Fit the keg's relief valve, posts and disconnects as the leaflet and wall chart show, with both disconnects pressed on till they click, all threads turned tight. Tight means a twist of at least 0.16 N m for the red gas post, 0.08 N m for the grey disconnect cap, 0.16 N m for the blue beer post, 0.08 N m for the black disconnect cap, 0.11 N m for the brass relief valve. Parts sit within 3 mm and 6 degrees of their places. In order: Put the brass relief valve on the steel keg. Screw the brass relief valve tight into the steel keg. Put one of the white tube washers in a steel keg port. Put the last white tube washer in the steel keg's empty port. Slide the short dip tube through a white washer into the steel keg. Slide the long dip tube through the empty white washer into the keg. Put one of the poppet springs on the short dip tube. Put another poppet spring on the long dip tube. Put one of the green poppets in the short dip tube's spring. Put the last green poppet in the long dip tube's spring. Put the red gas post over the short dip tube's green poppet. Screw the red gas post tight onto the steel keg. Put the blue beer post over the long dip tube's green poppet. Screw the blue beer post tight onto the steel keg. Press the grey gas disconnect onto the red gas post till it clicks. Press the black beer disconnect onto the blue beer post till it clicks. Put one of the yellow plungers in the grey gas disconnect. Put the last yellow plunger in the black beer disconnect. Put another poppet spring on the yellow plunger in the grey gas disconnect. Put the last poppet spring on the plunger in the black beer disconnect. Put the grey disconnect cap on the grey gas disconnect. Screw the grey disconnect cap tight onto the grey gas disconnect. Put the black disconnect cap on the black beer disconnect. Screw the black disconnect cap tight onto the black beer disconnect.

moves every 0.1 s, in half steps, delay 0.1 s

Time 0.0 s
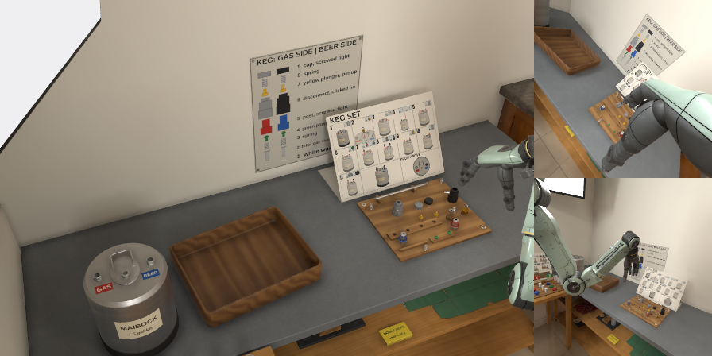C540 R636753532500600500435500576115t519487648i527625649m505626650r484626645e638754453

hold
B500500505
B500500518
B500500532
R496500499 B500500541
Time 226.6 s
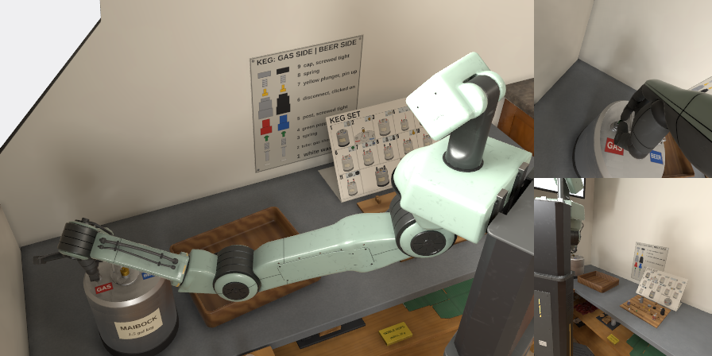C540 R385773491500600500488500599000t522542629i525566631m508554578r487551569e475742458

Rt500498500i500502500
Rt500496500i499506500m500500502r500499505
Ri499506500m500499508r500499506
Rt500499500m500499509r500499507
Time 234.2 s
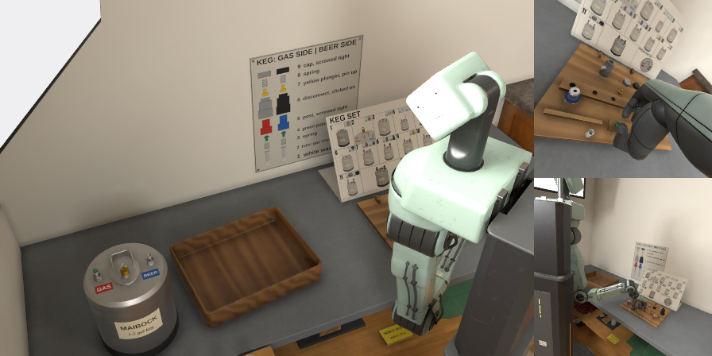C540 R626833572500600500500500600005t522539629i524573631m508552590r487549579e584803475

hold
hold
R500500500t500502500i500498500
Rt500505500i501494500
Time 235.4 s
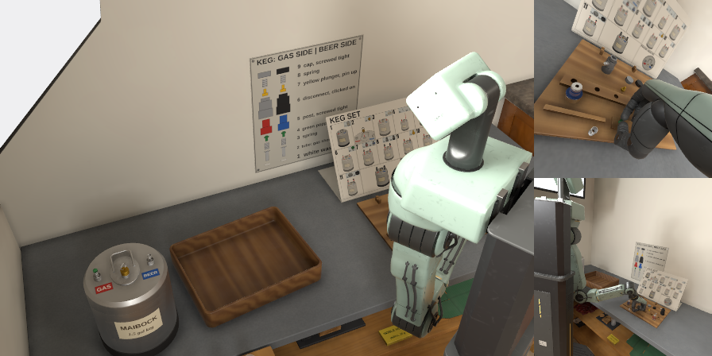C540 R626836572500600500500500600000t522543628i525567631m508551586r487549576e583803475

Rm500500496r500500497
Rm500500496r500500497
Rm500500496r500501497
hold
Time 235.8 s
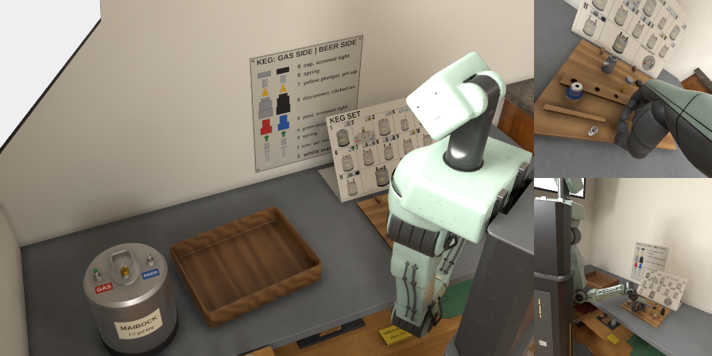C540 R626836572500600500500500600000t522543628i525566631m508552582r487549573e583803475

R500496500m500501497r500501498
R499488499
R496472499m500501498r500501498
R486458495
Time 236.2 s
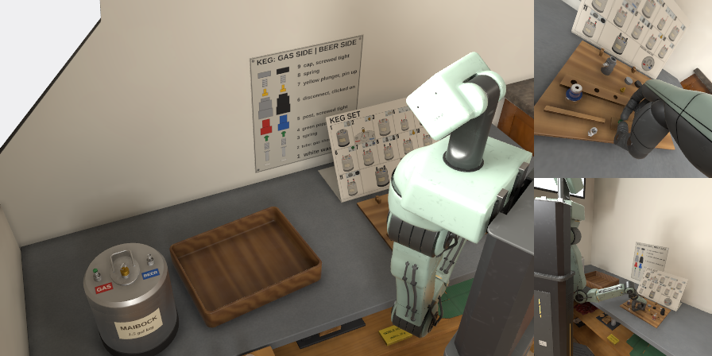C540 R626832571500600500500500600000t522543629i525566631m508553578r487550570e584803475

R452458484500494500500
R421468474500488500500
R403476470500488500500
R401478467499488501500
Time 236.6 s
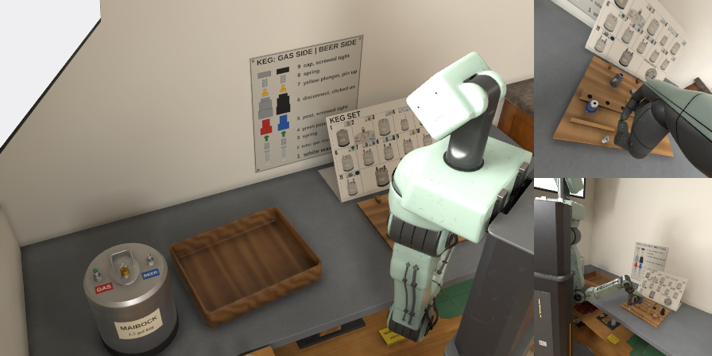C540 R611825567501600501494499600000t522543629i525566631m508553578r487551569e578805470

R402480468499486501500
R404480470499486501500
R402480468500488503500
R401480467500488503500
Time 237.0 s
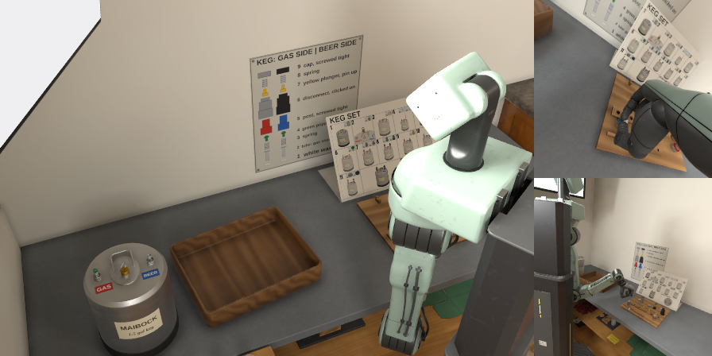C540 R589820560501600501484499599000t522543629i525566631m508553578r487551569e572806461

R401482467499486501500
R399482469497486503500
R401480470497488503500
R402480468500488503500
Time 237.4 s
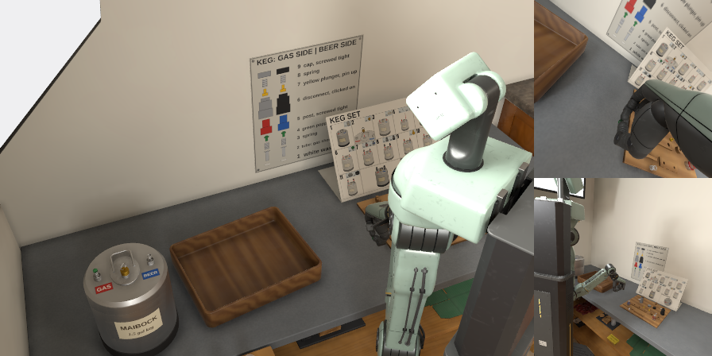C540 R569816553501600500476500597000t522543629i525566631m508553578r487551569e570806455

R402480468500486503500
R401480467499486501500
R401480470499488501500
R401480470500488503500
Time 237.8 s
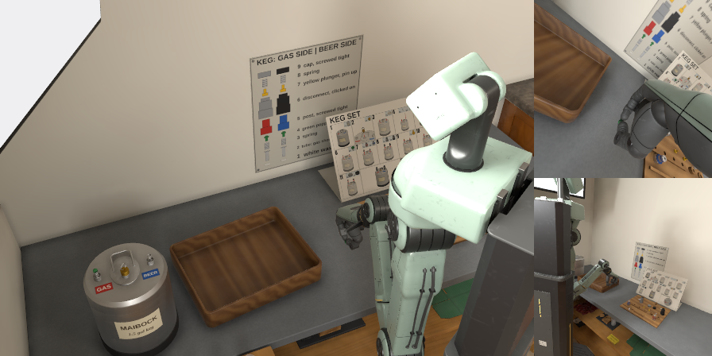C540 R548811546501600500466500594000t522543629i525566631m508553578r487551569e570806452

R402480468500486503500
R402480468499486501500
R401480470497486503500
R401480470497486503500
